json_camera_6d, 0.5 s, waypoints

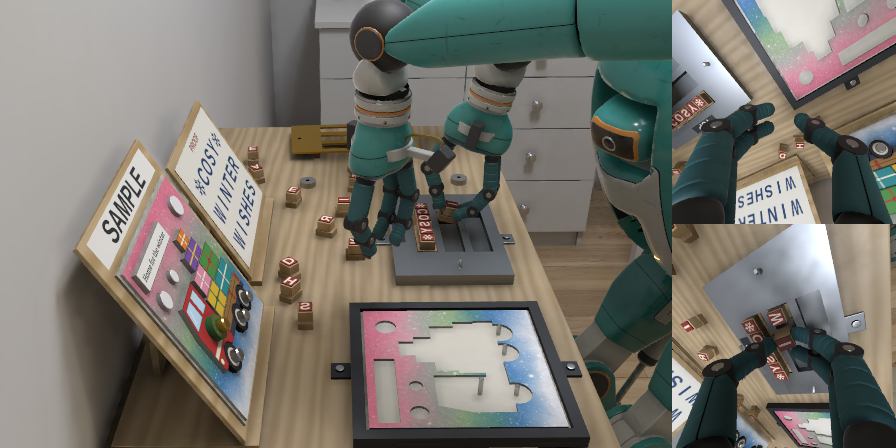R 160 -29 1090, -25 85 46, 91 37 -20, 15, tips 0 -17 145, 12 16 147, -12 15 146. L 49 15 903, 0 87 50, -58 41 -71, 21, tips 0 20 146, 12 -18 147, -12 -18 146. Base. Camera 1408, -1 -87 -49
{"right": {"position": [0.160, -0.029, 1.090], "rotation": [0.337, -0.372, 0.865, 0.908, 0.370, -0.195], "gripper": 0.015, "thumb": [0.000, -0.017, 0.145], "index": [0.012, 0.016, 0.147], "middle": [-0.012, 0.015, 0.146]}, "left": {"position": [0.049, 0.015, 0.903], "rotation": [0.814, 0.290, -0.503, -0.580, 0.405, -0.706], "gripper": 0.021, "thumb": [0.000, 0.020, 0.146], "index": [0.012, -0.018, 0.147], "middle": [-0.012, -0.018, 0.146]}, "base": [0.000, 0.000, 0.000]}

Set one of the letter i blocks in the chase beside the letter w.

{"right": {"position": [0.160, -0.024, 1.099], "rotation": [0.361, -0.385, 0.849, 0.922, 0.283, -0.264], "gripper": 0.000, "thumb": [0.000, -0.010, 0.143], "index": [0.012, 0.010, 0.145], "middle": [-0.012, 0.013, 0.145]}, "left": {"position": [0.049, 0.014, 0.903], "rotation": [0.814, 0.289, -0.503, -0.580, 0.405, -0.706], "gripper": 0.021, "thumb": [0.000, 0.020, 0.146], "index": [0.012, -0.018, 0.147], "middle": [-0.012, -0.019, 0.147]}, "base": [0.000, 0.000, 0.000]}
